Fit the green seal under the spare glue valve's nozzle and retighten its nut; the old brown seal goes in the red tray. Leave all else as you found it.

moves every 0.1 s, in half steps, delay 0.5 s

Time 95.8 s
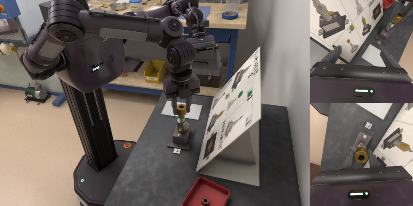C537 R515638416500600500598500521036e438551413 L543625467514570430402500480110e517597585

hold
hold
R497502500500544500500
R497502500500588500500
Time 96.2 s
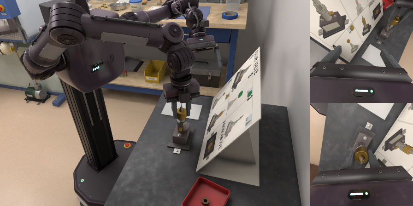C537 R515642416500600500598500521036e439553412 L543625467514570430402500480110e517597585

R497502500500604500500
R497502500500606500500
R496502499500606500500e506516492
R496502499500608500500e504506501
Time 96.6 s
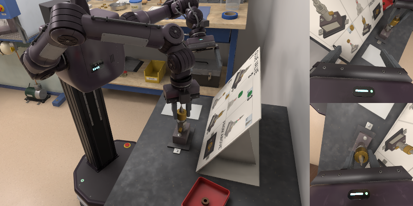C537 R515642416500600500600500499036e439554412 L543625467514570430402500480110e517597585

R496502499500608500500e503504503
R497502500500608500500e503504503
R497502500500606500500e505502504
R497502500500606500500e502500504
